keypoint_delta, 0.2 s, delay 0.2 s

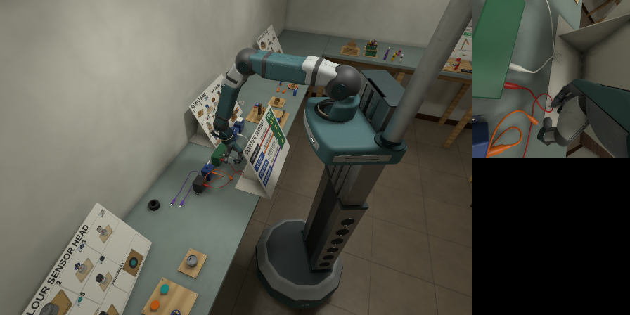R -24 968 943, -19 85 -50, 85 39 35, 15, tips 17 26 106, 18 68 108, 6 44 74. Base. Camera 1043, 0 70 72, 100 0 0

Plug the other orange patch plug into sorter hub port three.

R478503449533525528532506516t500501500i500499500m499500499 B500500500
